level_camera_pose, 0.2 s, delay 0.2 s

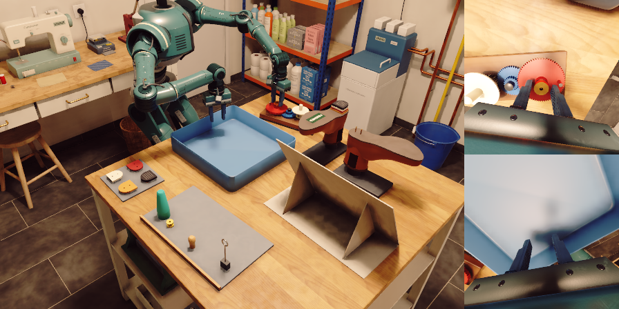R -65 876 1438, 0 100 0, -94 0 -35, 41. L 209 904 1627, 0 100 1, -65 -1 76, 37. Base. Camera 985, 0 60 80, 100 0 0
R484719610500600500406500465041 L552726657500600501435499576037 B500500500

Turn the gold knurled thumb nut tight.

L552726657500600501400500505037
